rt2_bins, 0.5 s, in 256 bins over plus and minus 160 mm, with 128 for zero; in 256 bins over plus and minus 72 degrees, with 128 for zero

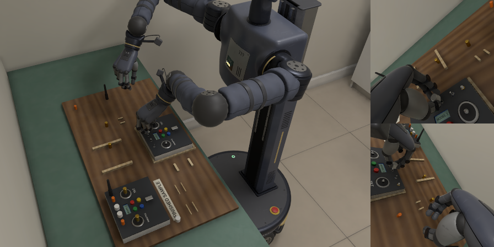R 454 -215 138, 0 0 -100, 81 59 0, 19, tips 15 30 124, 24 63 125, 7 64 125, -10 40 66, -22 39 59. L 465 -14 77, 4 1 -100, -100 1 -4, 6, tips 15 -35 124, 24 -57 125, 7 -56 125, -10 -42 56, -22 -42 51. Base. Camera 764 894 1018, -32 -64 -69, -90 44 1

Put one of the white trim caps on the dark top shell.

0 128 128 128 128 128 128 206 128 128 128 128 128 128 128 128 128 128 128 128 128 128 128 127 128 116 128 130 128 255 128 128 128 128 128 128 128 128 128 128 128 128 128 128 128 128 128 128
